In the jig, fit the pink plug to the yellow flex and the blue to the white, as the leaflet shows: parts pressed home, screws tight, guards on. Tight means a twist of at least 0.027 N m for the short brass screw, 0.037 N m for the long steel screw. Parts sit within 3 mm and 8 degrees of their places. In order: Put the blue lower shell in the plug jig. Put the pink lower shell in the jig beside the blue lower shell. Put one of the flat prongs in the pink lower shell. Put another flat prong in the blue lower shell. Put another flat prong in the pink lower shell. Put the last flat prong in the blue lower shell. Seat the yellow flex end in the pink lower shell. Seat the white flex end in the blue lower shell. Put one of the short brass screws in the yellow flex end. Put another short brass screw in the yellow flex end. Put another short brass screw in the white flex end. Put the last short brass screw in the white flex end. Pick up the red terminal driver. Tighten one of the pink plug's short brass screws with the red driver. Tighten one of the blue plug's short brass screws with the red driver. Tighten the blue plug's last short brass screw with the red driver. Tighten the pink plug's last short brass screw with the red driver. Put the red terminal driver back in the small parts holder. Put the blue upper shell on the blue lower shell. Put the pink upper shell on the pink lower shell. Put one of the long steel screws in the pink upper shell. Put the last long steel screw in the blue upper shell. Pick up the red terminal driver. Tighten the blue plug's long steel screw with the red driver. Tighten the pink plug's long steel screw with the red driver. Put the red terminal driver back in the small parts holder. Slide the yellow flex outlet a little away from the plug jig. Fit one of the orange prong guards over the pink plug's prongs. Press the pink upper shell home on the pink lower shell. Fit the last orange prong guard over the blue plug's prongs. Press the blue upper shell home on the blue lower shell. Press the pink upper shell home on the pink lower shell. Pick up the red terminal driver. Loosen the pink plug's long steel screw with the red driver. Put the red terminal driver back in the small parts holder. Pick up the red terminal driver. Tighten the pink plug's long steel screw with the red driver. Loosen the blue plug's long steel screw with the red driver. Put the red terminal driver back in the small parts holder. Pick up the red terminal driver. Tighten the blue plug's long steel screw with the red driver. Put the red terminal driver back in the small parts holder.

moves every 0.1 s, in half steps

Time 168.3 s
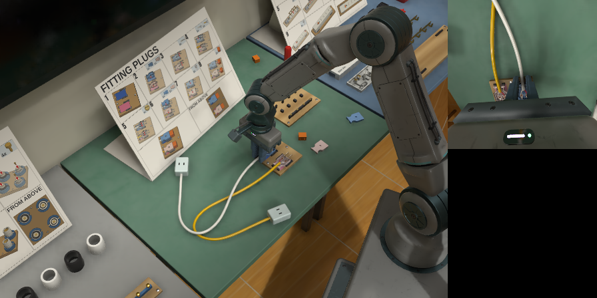C550 R517790487500600501430499571020e572668461

hold
hold
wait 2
R500496500
R500488500
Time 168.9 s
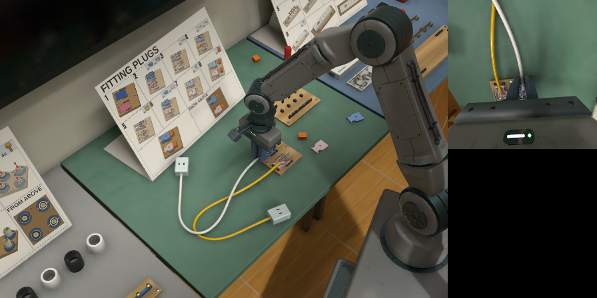C550 R517790487500600501430499571013e573668461

R501474503500506500500
R506460508503516499500
R513458519503540497500
R520466530501570496500
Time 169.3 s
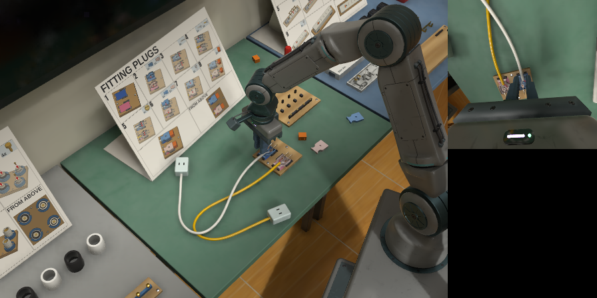C550 R519782490501600502445499584013e575665457

R526478542502592494500
R529490547502602494500
R531498546501606492500
R531500546498608493500
